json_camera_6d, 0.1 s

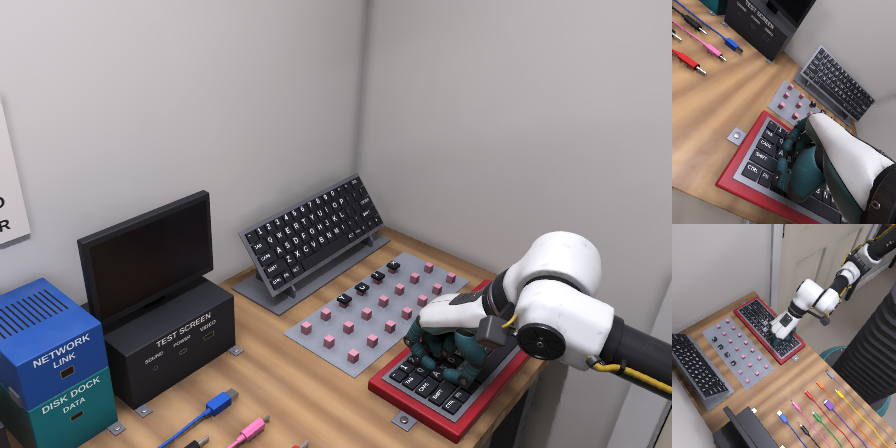R 129 189 772, -5 87 49, -76 -36 54, 4, tips 18 32 107, 18 59 108, 6 44 67, -10 41 60, -22 41 54. Base. Camera 1360, 5 -87 -49
{"arm": {"position": [0.129, 0.189, 0.772], "rotation": [-0.646, 0.348, -0.680, -0.762, -0.356, 0.541], "gripper": 0.004, "thumb": [0.018, 0.032, 0.107], "index": [0.018, 0.059, 0.108], "middle": [0.006, 0.044, 0.067], "ring": [-0.010, 0.041, 0.060], "little": [-0.022, 0.041, 0.054]}, "base": [0.000, 0.000, 0.000]}

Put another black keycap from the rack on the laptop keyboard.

{"arm": {"position": [0.129, 0.189, 0.772], "rotation": [-0.646, 0.348, -0.680, -0.762, -0.355, 0.542], "gripper": 0.006, "thumb": [0.018, 0.030, 0.107], "index": [0.018, 0.061, 0.108], "middle": [0.006, 0.044, 0.067], "ring": [-0.010, 0.041, 0.060], "little": [-0.021, 0.040, 0.054]}, "base": [0.000, 0.000, 0.000]}
